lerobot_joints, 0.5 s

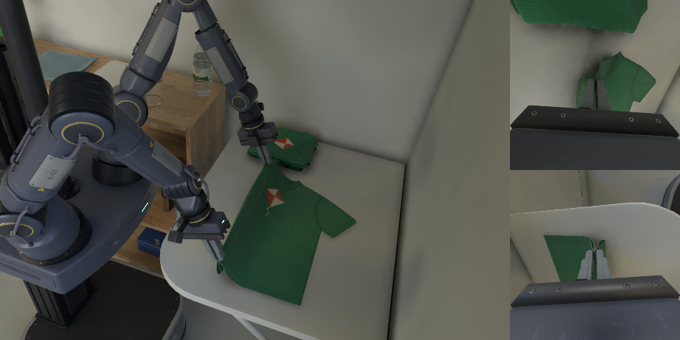R joints -28 42 4 119 -80 32 11, 430 -27 849, 40 0 -92, -92 0 -40, 5. L joints 33 21 5 120 -36 10 -90, 429 372 848, 41 0 -91, 91 0 41, 3. Torso joints 486. Base. Camera 667 -640 1684, -20 74 -65, 94 32 8
{"right_j1.pos": -28.0, "right_j2.pos": 41.9, "right_j3.pos": 3.8, "right_j4.pos": 119.4, "right_j5.pos": -79.7, "right_j6.pos": 31.5, "right_j7.pos": 10.9, "right_grip.pos": 5, "left_j1.pos": 33.0, "left_j2.pos": 20.9, "left_j3.pos": 4.6, "left_j4.pos": 120.1, "left_j5.pos": -36.0, "left_j6.pos": 10.1, "left_j7.pos": -89.7, "left_grip.pos": 3, "t1.pos": 485.6, "forward.pos": 0.0, "left.pos": 0.0, "turn_left.pos": 0.0}

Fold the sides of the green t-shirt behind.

{"right_j1.pos": -32.7, "right_j2.pos": 45.3, "right_j3.pos": 0.1, "right_j4.pos": 124.5, "right_j5.pos": -99.1, "right_j6.pos": 31.3, "right_j7.pos": 33.9, "right_grip.pos": 6, "left_j1.pos": 31.8, "left_j2.pos": 22.5, "left_j3.pos": -1.9, "left_j4.pos": 125.0, "left_j5.pos": -39.3, "left_j6.pos": -2.2, "left_j7.pos": -89.0, "left_grip.pos": 3, "t1.pos": 485.6, "forward.pos": -0.2, "left.pos": -0.1, "turn_left.pos": 0.0}
